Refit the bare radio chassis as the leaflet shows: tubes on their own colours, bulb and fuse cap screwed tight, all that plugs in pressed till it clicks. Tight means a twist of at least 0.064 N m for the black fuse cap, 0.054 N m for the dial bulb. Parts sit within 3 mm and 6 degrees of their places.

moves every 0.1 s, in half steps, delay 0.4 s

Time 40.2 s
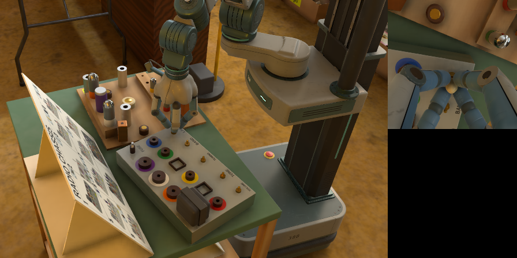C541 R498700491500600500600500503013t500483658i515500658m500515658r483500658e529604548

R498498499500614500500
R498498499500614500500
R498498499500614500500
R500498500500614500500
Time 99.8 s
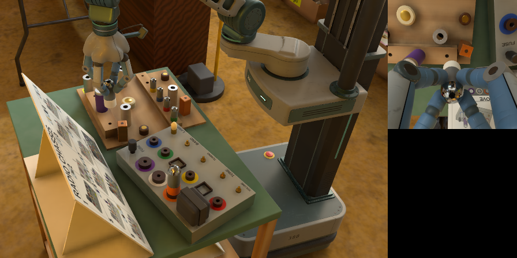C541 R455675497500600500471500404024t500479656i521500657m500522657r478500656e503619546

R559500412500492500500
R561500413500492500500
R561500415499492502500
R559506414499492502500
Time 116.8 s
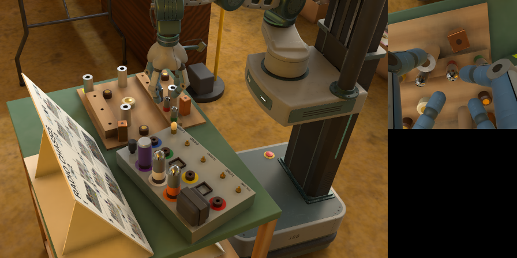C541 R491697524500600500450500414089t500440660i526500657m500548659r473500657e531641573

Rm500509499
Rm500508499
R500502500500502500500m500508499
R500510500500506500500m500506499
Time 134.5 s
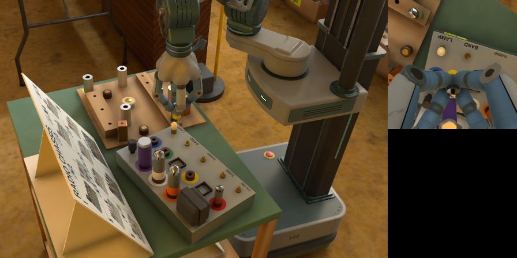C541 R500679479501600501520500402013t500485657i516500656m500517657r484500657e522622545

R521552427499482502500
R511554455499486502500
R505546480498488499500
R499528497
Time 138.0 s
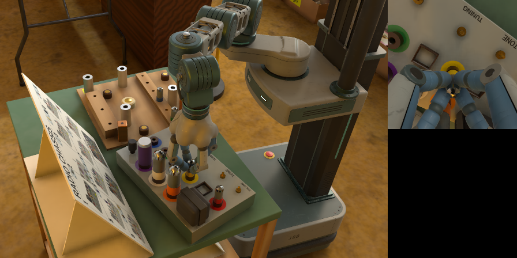C541 R509697449500600500544500410013t500485657i517500656m500517657r484500657e522640516

R500474500t500495499i505500499m500505499r495500499
R499458502500502500500t500492500i508500500m500508500r492500500
R496440518500508500500t500493500i506500500m500506500
R493432538500514500500i503500501m500503501
R488440568500520500500
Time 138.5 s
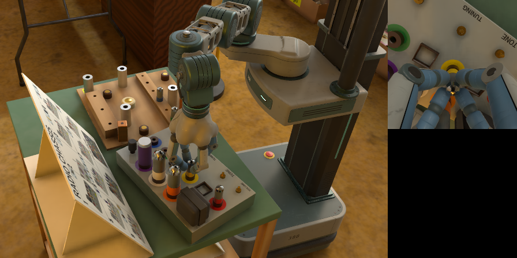C541 R509695449500600500544500410019t500481657i520500657m500519657r482500657e522640516

R484458590500522500500
R480478603501524498500
R480490607501526498500
R480498607501526498500
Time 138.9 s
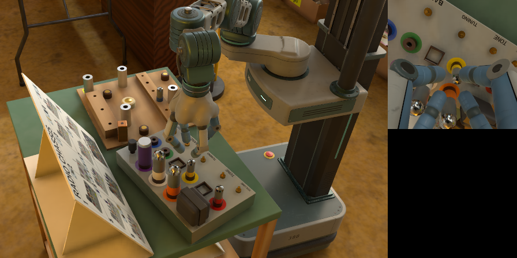C541 R508683454499600499538499407033t500474657i526500657m500526657r475500657e522629520

R481502607503526499500
R481506607503526499500
R481514606501526498500
R482528604501524498500
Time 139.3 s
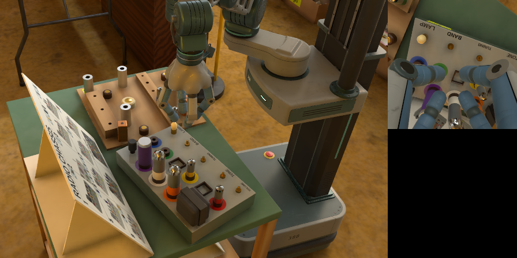C541 R504678475499600499520499402033t500474657i526500658m500526658r474500657e524623538

R482542595501522498500
R486562573503518499500
R490572549503514499500
R495566528
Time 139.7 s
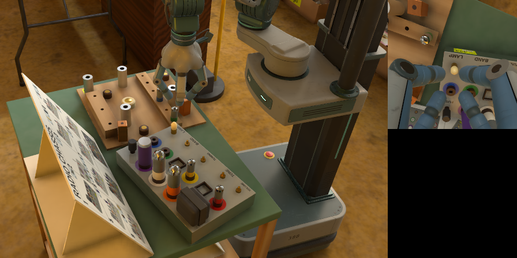C541 R500680498499600499501499400033t500474657i526500658m500526658r474500657e527624556

R498550512501502498500
R501526504
R500510500
hold
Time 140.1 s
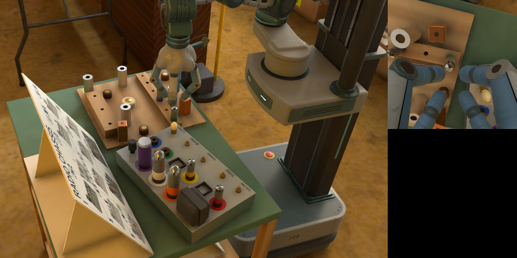C541 R497692512499600500489499401033t500474657i526500658m500526658r474500657e531635566

hold
R500516500
R500530500
R500536500
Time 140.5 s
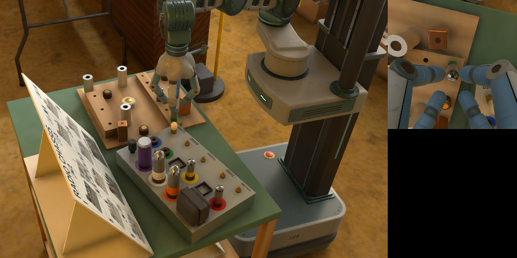C541 R497697512500600500489500401033t500474657i526500658m500526658r474500657e532641566

R500530500500502500500
R500524500
R500518500
R502510501
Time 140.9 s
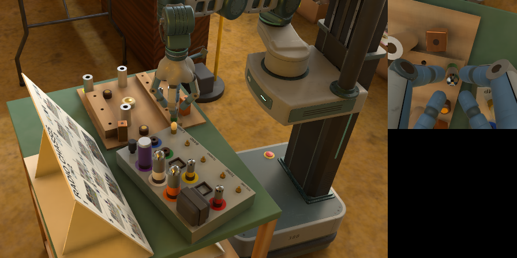C541 R497701512500600500489500401033t500474657i526500658m500526658r474500657e532644566

hold
R500500500
hold
hold
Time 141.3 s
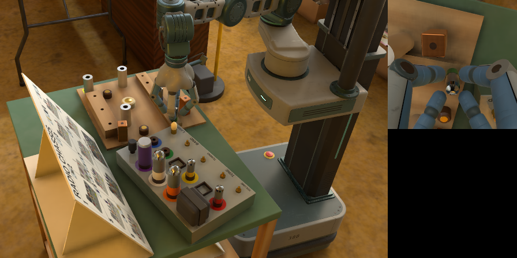C541 R497706512500600500488500401033t500474657i526500658m500526658r474500657e532650566

hold
Rt500504501i495500500m500495500r505500500
R502500501
Rt500505500i495500500m500495500r505500500
Rt500506500i495500500m500495500r505500500
Rt500506500i495500500m500495500r505500500
Rt500505500i495500500m500495500r505500500
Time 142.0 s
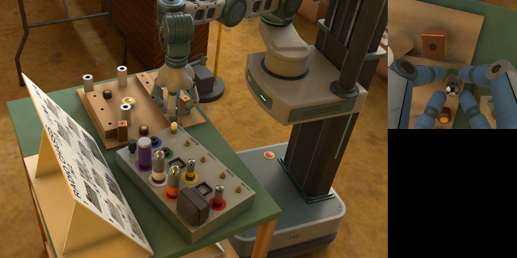C541 R497706512500600500488500401031t500475657i525500658m500525658r475500657e532650566

Rt500501499i498500499m500498499r501500499
R500498500t500507496i489500494m500489494r511500494
R500480500t500514492i479500488m500479488r520500488
R499458497t500518490i474500484m500474484r526500484
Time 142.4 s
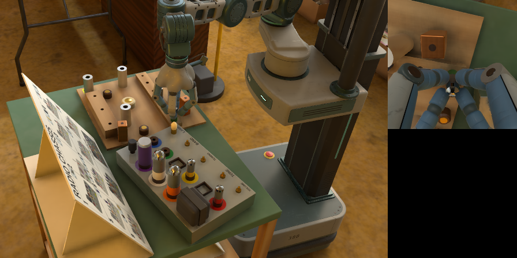C541 R498706512500600500488500401018t500482658i519500658m500519658r481500658e532650566

R498434489
R498420474
R495418452t500516491
R493428432
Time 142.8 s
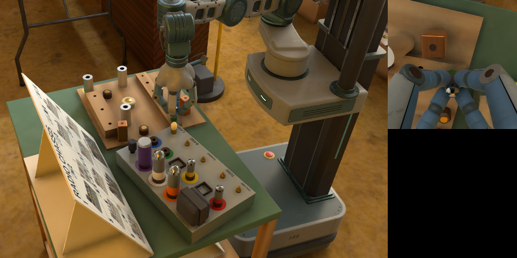C541 R498705513500600500488500401014t500483657i517500657m500517657r483500657e532649566

R492450413
R490472399
R490492391500498500500
R490506393
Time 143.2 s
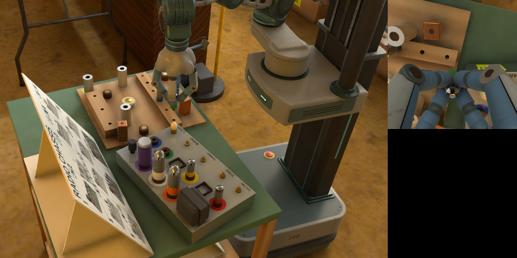C541 R497689507500600500488500401013t500484657i516500657m500516657r484500656e529633563

R490522404
R492536419
R495542447
R496540473
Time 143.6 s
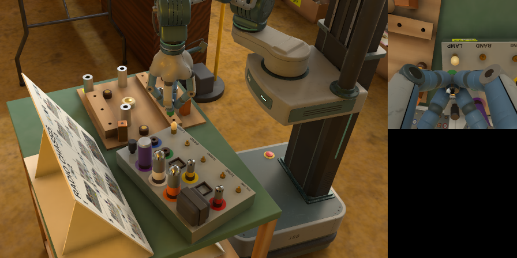C541 R495682490501600500488500401013t500484656i516500657m500516657r484500656e522625549

R499526491
hold
hold
R499498502499500502500
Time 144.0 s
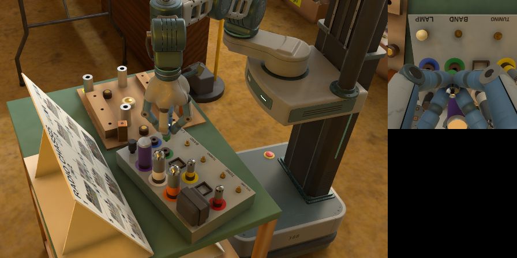C541 R493689470501600501489501401013t500484656i516500657m500516657r484500656e518631534

R500500500
hold
hold
R500502500
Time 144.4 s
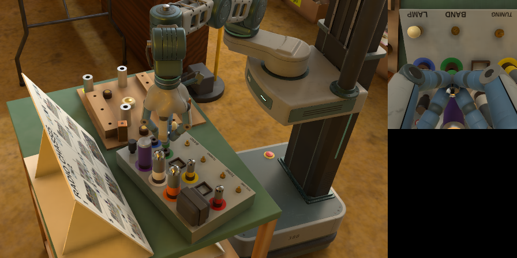C541 R493692469500600500489500401013t500484656i516500657m500516657r484500656e517635533

R498504499
R498508499
R500512500
R502514501
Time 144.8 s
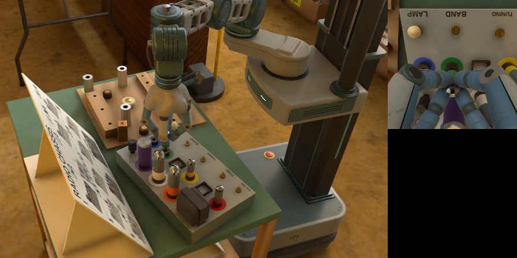C541 R493692469500600500489500401013t500484656i516500657m500516657r484500656e518636533

R500514500
R500512500
R500510500
R500512500
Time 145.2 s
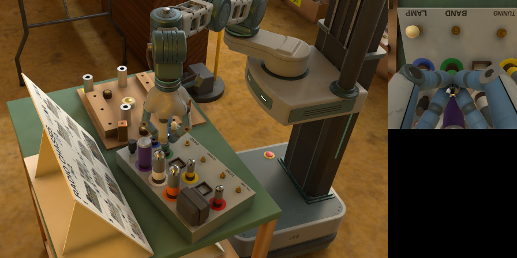C541 R493694469500600500489500401013t500484656i516500657m500516657r484500656e517638533

R500516500
R500520500
R500524500
R499524497
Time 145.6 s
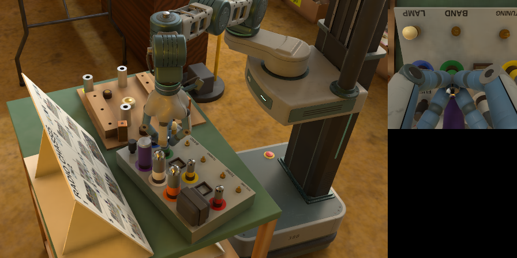C541 R493696469500600500489500401013t500484656i516500657m500516657r484500656e517640533

R499526497
hold
hold
R498516499
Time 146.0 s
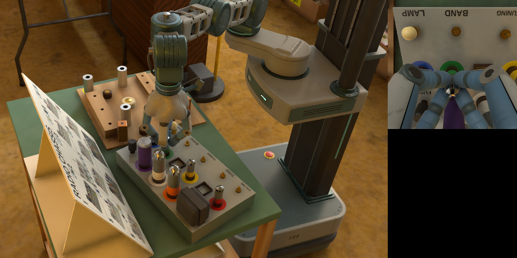C541 R493697469499600499489499401013t500484656i516500657m500516657r484500656e517642534

R500508500
R500500500
R500494500
hold
R501494498
hold
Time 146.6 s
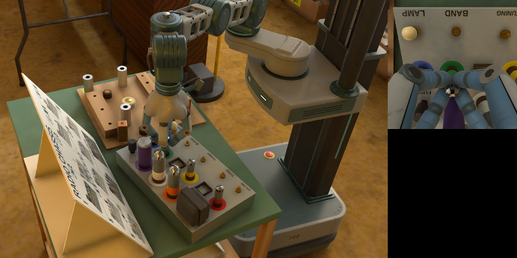C541 R493697469500600500489500401013t500484656i516500657m500516657r484500656e517641534

hold
Rt500509496i487500493m500487493r513500493
Rt500501500i500500499m500501500r500500499
Rt500498500i502500500m500502500r498500500
R500492500t500496500i504500500m500504500r496500500
R499476502t500493499i507500500m500507500r493500500
R499456508500502500500t500492499i507500500m500507500r493500500
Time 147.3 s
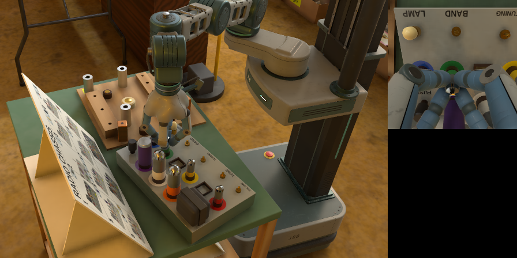C541 R493697469500600500489500401014t500483657i517500657m500516657r483500657e517640533

R497436522500508500500t500496500
R494424542501516498500t500499501r498500501
R491426569501524498500
R491440590500528500500
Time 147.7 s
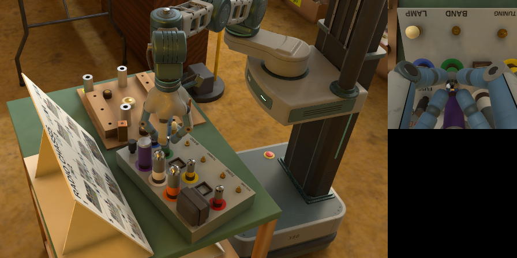C541 R493693469500600500489500401026t500477657i522500657m500522657r478500657e518638534

R490460604500530500500
R488476610501532498500
R487490612501534498500
R487500614503534499500
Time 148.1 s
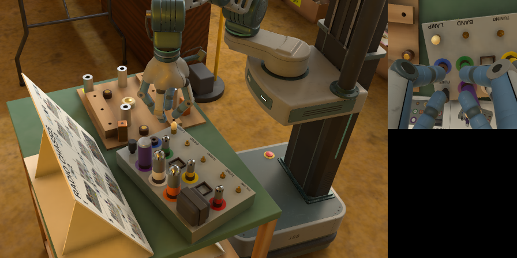C541 R492678480500600499476500403032t500474657i526500657m500525657r474500658e520623541

R489510613503534499500
R488520610501534498500
R490536604501532498500
R491552596501528498500
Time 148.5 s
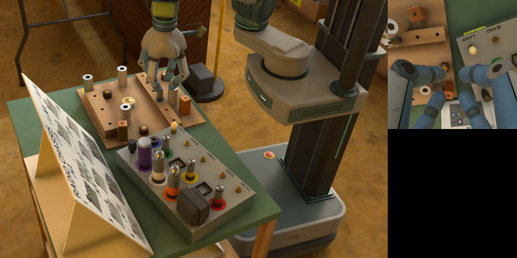C541 R489673503500600499453499412032t500474657i526500657m500526657r474500658e525617560

R492570573501524498500
R493578552500520500500
R497570528502512501500
R500554513
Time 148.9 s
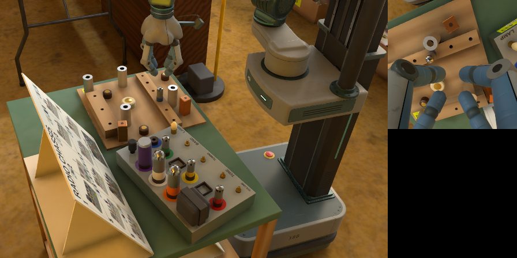C541 R487679526500600499434499425032t500474657i526500657m500525657r474500658e532621575

R499530502
hold
R500500500
hold
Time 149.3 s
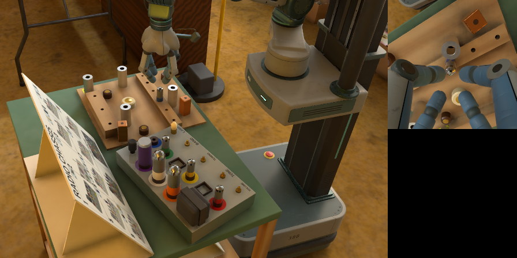C541 R486693535500600500425500434032t500474657i526500657m500525657r474500658e536636579

R500502500
R500514500
R501526503498500499500
R501532503
R501530503500502500500
R500526500
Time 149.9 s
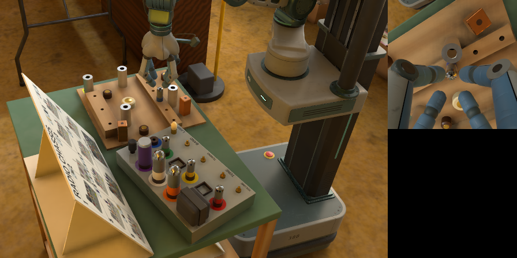C541 R486696536500600500425500434032t500474657i526500657m500525657r474500658e536640579

R500522500
R500518500
R500514500
R500508500
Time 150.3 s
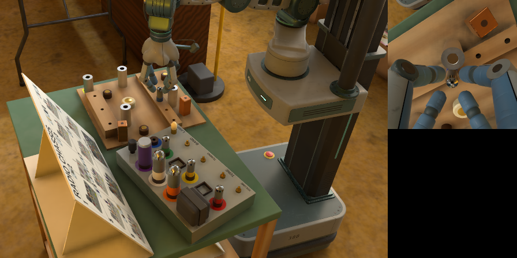C541 R486702536500600500425500434032t500474657i526500657m500525657r474500658e536646579

hold
hold
Rt500505500i496500501m500496501r506500500
hold
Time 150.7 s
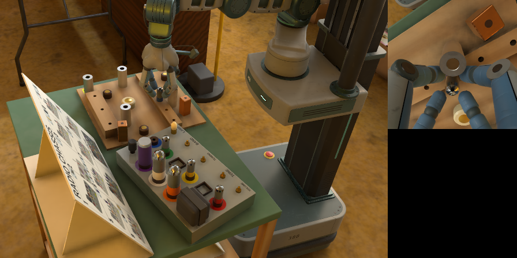C541 R486706536500600500425500434032t500474657i526500657m500525657r474500658e536650579

R503500499t500505500i496500500m500496500r506500500
Rt500505500i494500500m500494500r506500500
R500500500t500505500i494500500m500494500r506500500
Rt500505500i495500500m500495500r506500500
Rt500501500i498500499m500498499r502500499
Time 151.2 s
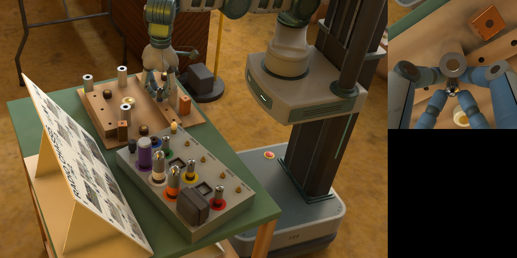C541 R486706536500600500425500434026t500478657i523500658m500523658r478500658e537650579

R500496500t500507496i489500494m500489494r512500493
R501480498t500513492i479500488m500479488r521500487
R501458496500498500500t500517490i473500484m500473484r527500483
R501434485500490500500m500474484
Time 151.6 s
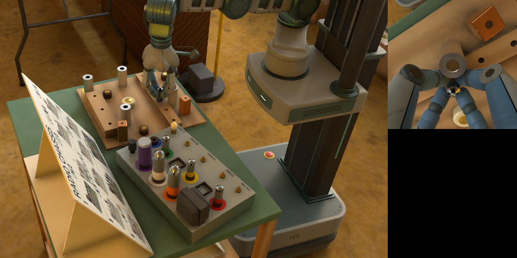C541 R486706536500600500425500434016t500483658i519500658m500518658r483500659e537650579

R499420472500482500500
R498420449500474500500
R499430428500468500500
R497450408502464501500
